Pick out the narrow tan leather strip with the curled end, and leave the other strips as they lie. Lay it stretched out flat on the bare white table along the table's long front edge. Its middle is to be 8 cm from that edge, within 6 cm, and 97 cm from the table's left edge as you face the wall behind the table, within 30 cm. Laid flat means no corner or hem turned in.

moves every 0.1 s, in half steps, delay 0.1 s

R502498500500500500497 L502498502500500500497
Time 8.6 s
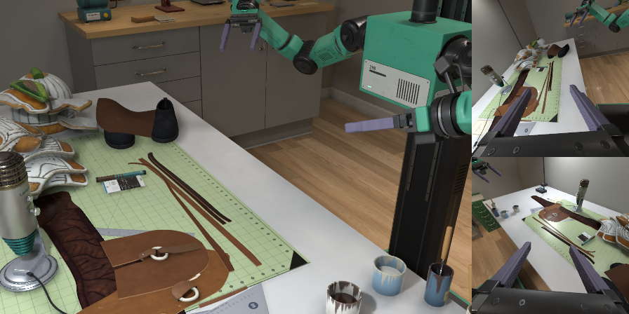C527 R499590605481553417404508527080e560610660 L556589461434538565574519564080e645599468

R492502497500504500500 L496502502
R477508492502510500488 L486506505500498498490
R452516482506518497500 L469510511500494496500
R427526473508528495492 L453518514497492492493
R415534470507536493500 L443524517497490492500
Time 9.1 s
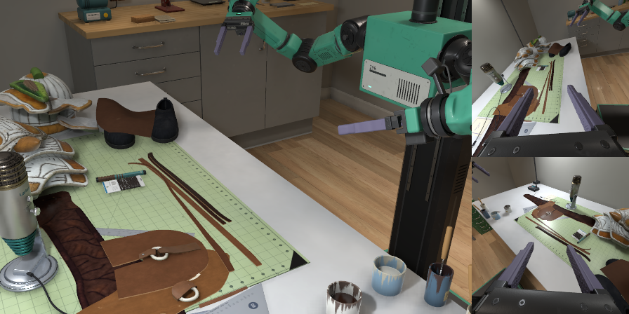C527 R491593602474556421407509537060e559609660 L551591463433540563573517566063e643599468

R415536470508538495492 L442524520499490492493
R421532473508536497500 L444524519499490492500
R429530474506534495492 L443526517497488492493
R440526480504530498500 L443528517497488492500
R450522485504524500491 L443528517497488490493
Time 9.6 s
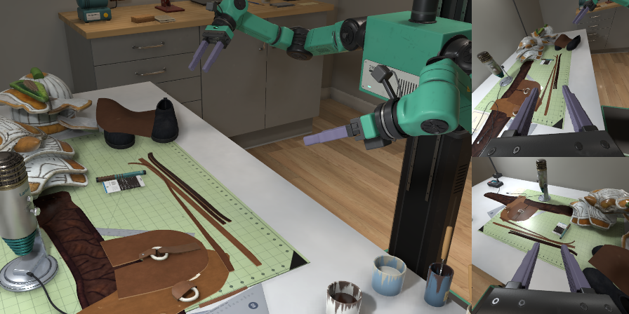C527 R468604593453564439426510567044e552597661 L533599468432548555567512573049e633602469

R457520486504522498500 L445528517497488490500
R461518488504520498492e477470490 L445530517499488492493
R463518491504520498500 L445532517499488492500
R463520489504522498492 L447534517497486490494
R458524486504524498500 L447534517497486490500
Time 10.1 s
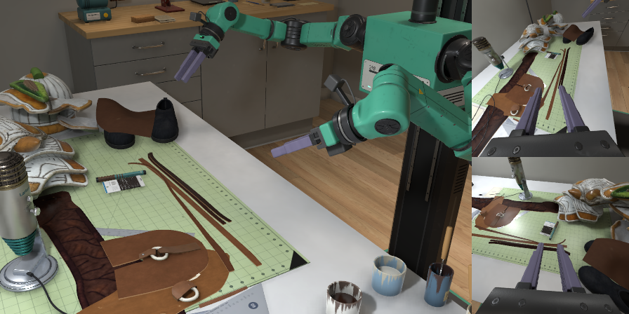C527 R457609590446568450439509579019e547592659 L519607472431554548561507579029e624603470

R454528484506526497500 L449536515497488490500
R450532483508530497500 L449536515497488490500
R448536481508532495500 L449538515497486490500
R448538483508534495500 L451540513499486488500
R448540483508536495500 L453542512497486488500
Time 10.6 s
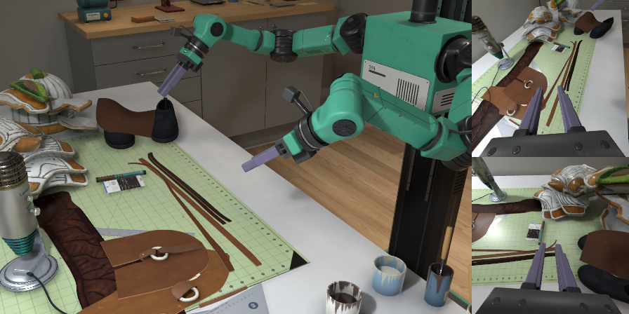C527 R443619586438573470462506592019e537597645 L504618477432562539552503585029e613604475

R452538482508534497500 L457542514497486490500
R458536484508532497500 L461538512497486492500
R471528489508526497500 L473530509497490492500
R485516493504516500500 L484518505499494494500
R496506496502508500500 L494510503500496498500
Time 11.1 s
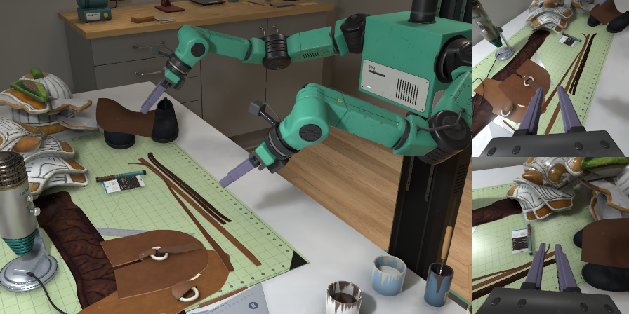C527 R431629582436577492488501599019e530597627 L493628480435569531543500590029e603603481

L500502502
hold
hold
R502498500
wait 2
L506496499
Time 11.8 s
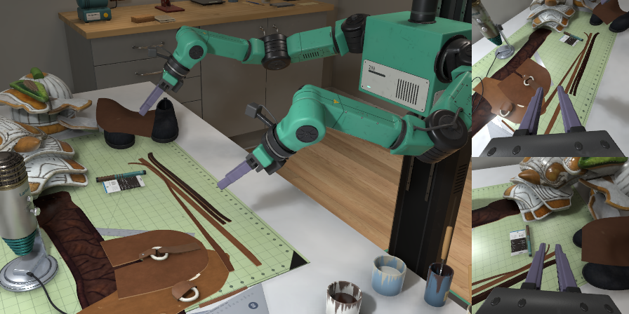C527 R431629582436577494491500600019e529596625 L492629480435569530542500591029e602603482

hold
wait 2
L502500502
R504506500e499510494 L502508502e498504500
R504520500e499524494 L504520500e498518500
R502534500e500534496 L504532500e496532502
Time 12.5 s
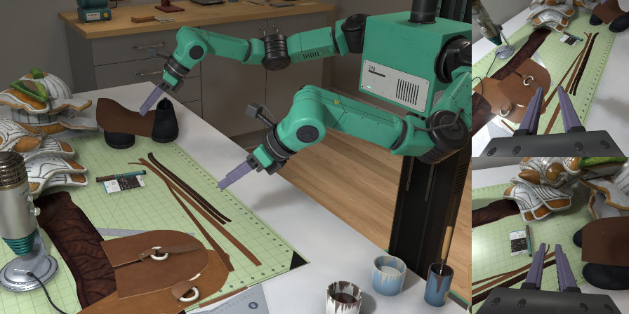C527 R431630582436577494491500600019e529597624 L492630480435569530542500591029e602604481

R502544500e500540496 L502544500e496540502
R502546500e500544496 L502548500e496544502
R502544500e500544496 L504546500e496544502
R502542500e500542496 L504542502e496542502
R504538502e500540496 L502540502e496540502
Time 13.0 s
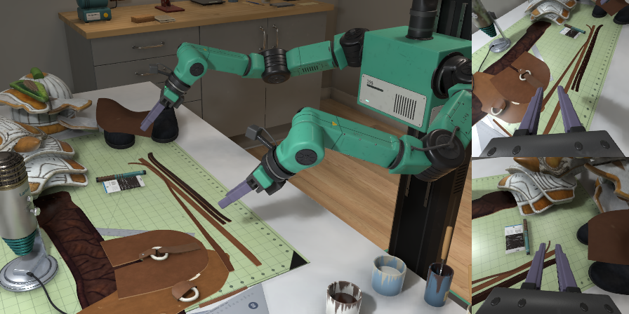C527 R431642581436577494491500600019e529609624 L492642480435569530542500591029e602615482

R504536502e500540496 L502538500e496538502
R502538500e500540496 L502536500e496538502
R502540500e499540494 L504540500e496540502
R502536500e500538496 L504538502e496538502
R504534500e500536496 L502534502e496536502
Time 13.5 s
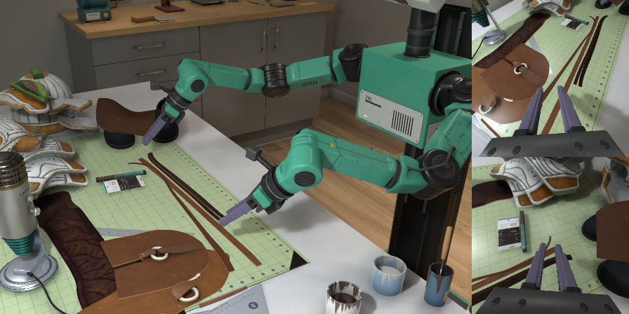C527 R431654582436577494491500600019e529620624 L492653480435569530542500591029e602627482

R504528500e498536496 L502528500e496534500
R502518500e497528494 L502518500e496526500
hold
hold
hold
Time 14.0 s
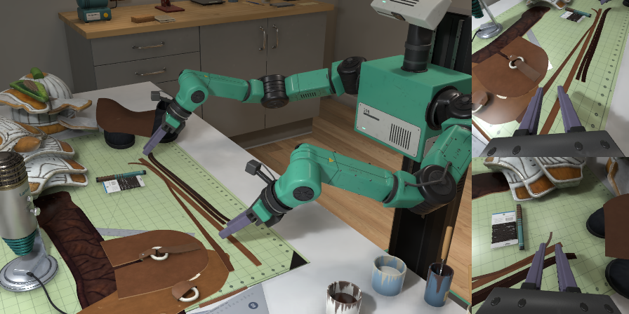C527 R430660581436577494491500600019e529628624 L492660480435569530542500591029e602634481

hold
hold
R484506500 L485508507
R468514497 L469516515
R463522495 L463522517
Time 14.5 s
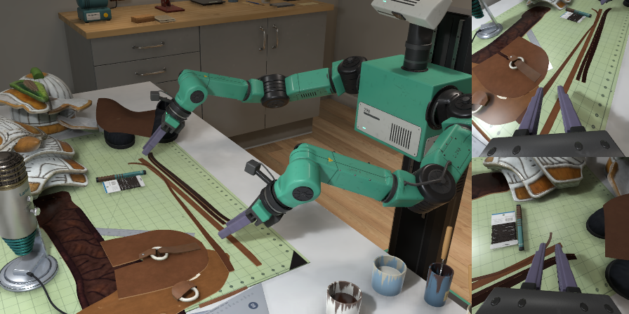C527 R428661581436577494491500600019e528626620 L490661481435569531542500591029e598633484

R469524495 L469526513
R480522496 L481526510498498500500
R490520499 L490524505
R498514500e497488484 L496516502
R502508502500502502500e497490494 L500510502
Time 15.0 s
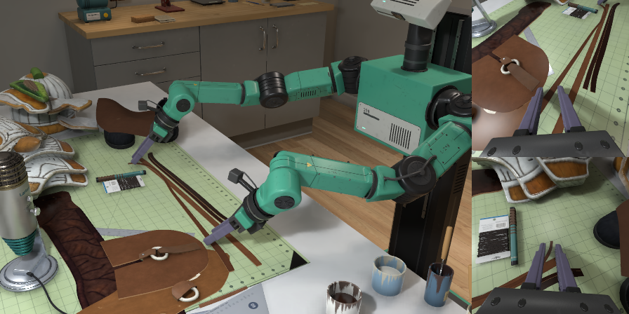C527 R421668580437577494491500600019e527623613 L483668483435570530542500591029e593632489

hold
R504502502
hold
R502502502500500500481 L504506500500500498471
hold
hold
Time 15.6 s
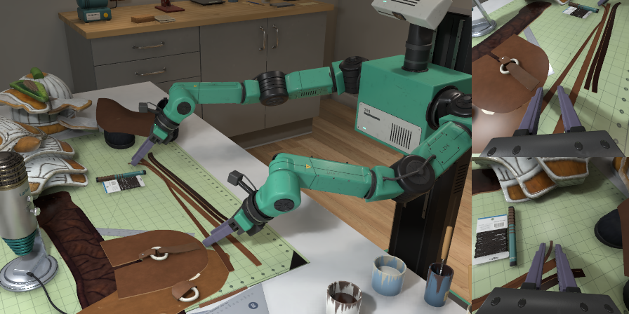C527 R421669580436576494491500600019e527622613 L483668484434569530542500591029e593632489

L502506500
hold
hold
hold
hold
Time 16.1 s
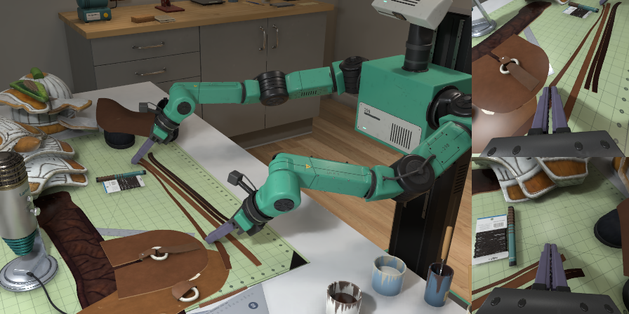C527 R421669581436576494491500600001e527622613 L483668484434569530542500591004e593632489

R504496500 L504498502500502500500
R508482499500502500500 L507484505500504500500
R516454502500506500500 L513456511500510498500
R529420507500508500500 L524420520500518500500
R535412511500510500500 L530412523500520500500
R533426511500508500500 L530430517502516500500
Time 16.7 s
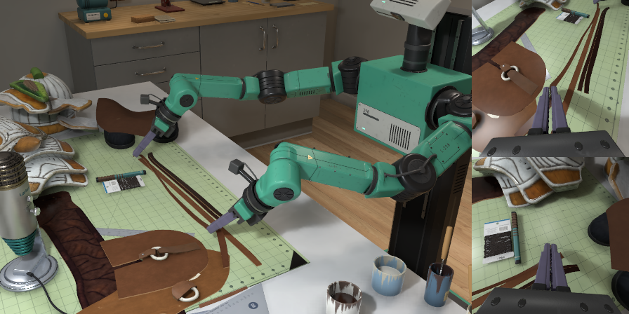C527 R424660581435576497495500600001e527621618 L485660486437570534548500587004e593630487

R521454508500506498500 L521456512502510500500
R508480503
L504496502
hold
L504498500
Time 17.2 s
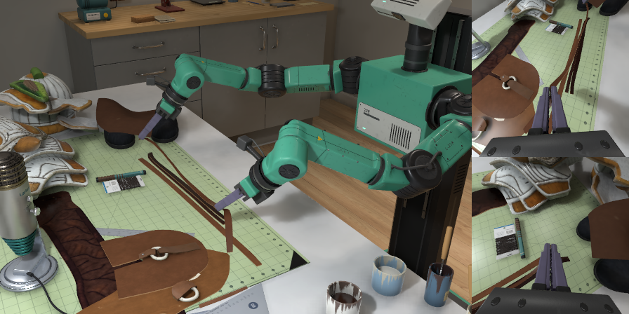C527 R428649583436577500500500600001e527618621 L489649489440570540555500583004e594627485

hold
R504498502 L502498500500502500500
R506496501
hold
L504498502
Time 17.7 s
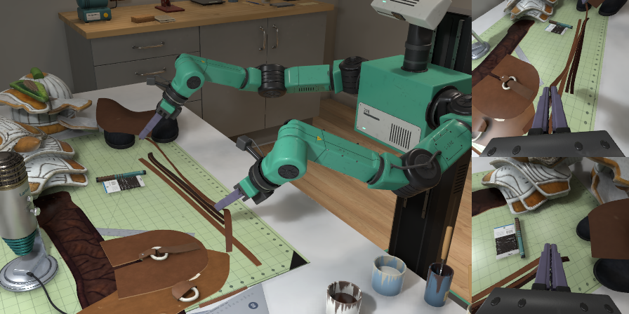C527 R428649583436577500500500600001e527619622 L489649488441570540556500583004e594626486

hold
hold
R517488506500502500500 L519490508500502500500
R536476515500506502500 L538478517498506498500e524504478
R563468526500510502500 L565470526498512498500
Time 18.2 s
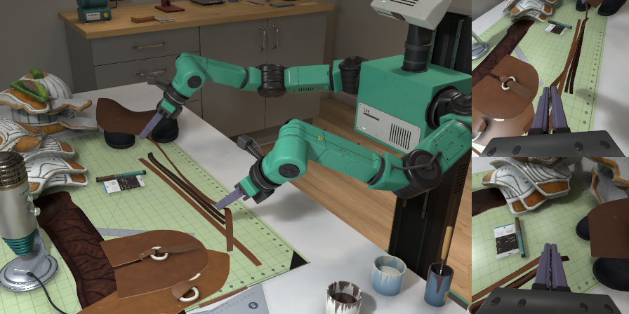C527 R430648584436577500500500600001e527619623 L490649489441570540556500583004e595628485

R583466532500514500500 L590468536498518496500
R596476533500514498500 L602476537497518494500
R599488531500514498500 L606488534497520494500
R597506531502516498500 L604506534499520494500
R595522531502516498500 L602522535497520494500
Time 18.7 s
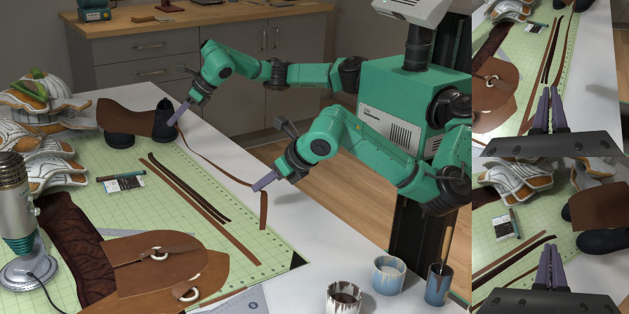C527 R451642592435576507511500599001e533619641 L512642498448573545566502575004e610633475

R587544530500516498500 L594540533497520494500
R573560529500514498500 L583558532497518494500
R553574525500512498500 L561574528497516494500
R534578523500512498500 L538580523498514496500
R516570519 L520572516
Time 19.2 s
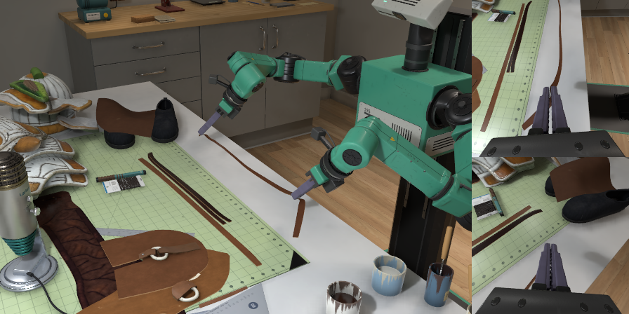C527 R472655600437576516524500597001e542618654 L535655507458576550577501564004e628640472

R505556512 L509556513
R503536508 L503538508
R503520506 L500522504
hold
L502502502
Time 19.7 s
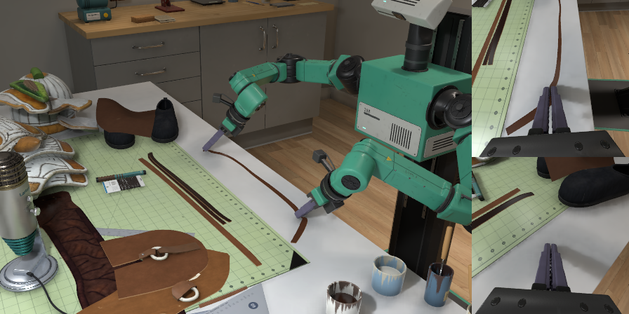C527 R474669603438576518527500596001e544619657 L537669510461577551579500561004e633644474

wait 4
R500500500
hold
R500500500
hold
hold
R502498500500500500533 L502500500500502498530
hold
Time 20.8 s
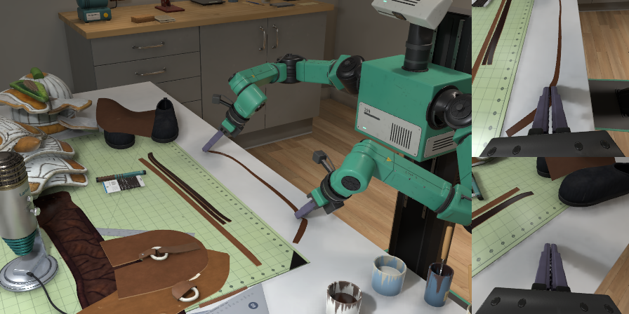C527 R473669603438576518527500596001e544619656 L537669510460577551579500561004e633644474

L502500502500500500500
L500500500
R500496500 L500498500
R500486502 L500486500
R502470502500500502500 L500470502502500502500
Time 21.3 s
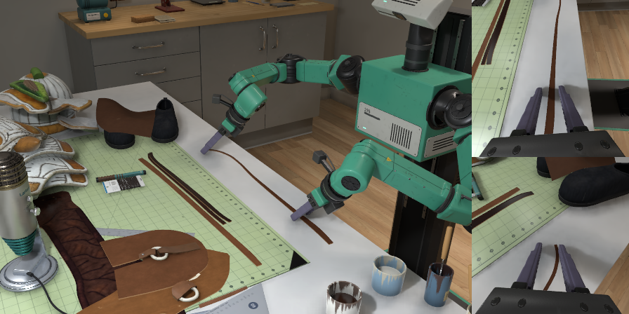C527 R473669603438577518527500596034e544619657 L537669510461577551580500561034e632644474

R506442501500500504500 L504442504
R508420503502500504500 L506420503504500504500
R511412505502500504500 L511412505504500504500
R513418505500500504500 L513416505504500504500
R511438505500500504500 L510436503
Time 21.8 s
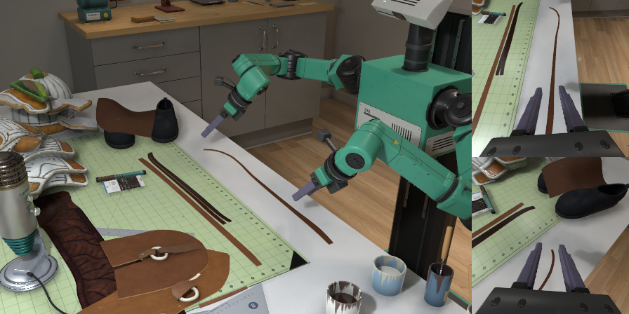C527 R475653604436574518527500596034e544616657 L538653511459575553579500561034e630640472

R507460505 L508460503
R504482502 L504482502
R502494500 L502494502
hold
hold
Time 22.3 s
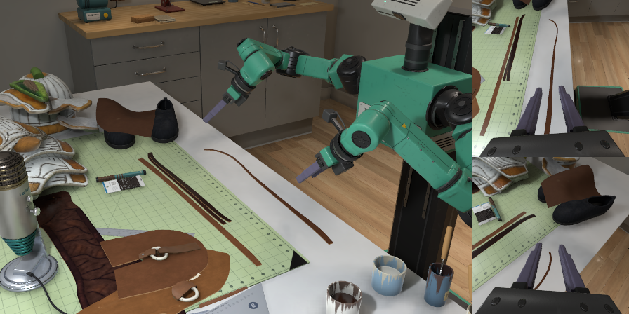C527 R476643604435573518527500596034e544615658 L540643511459574554579500561034e629637471

hold
hold
hold
hold
hold
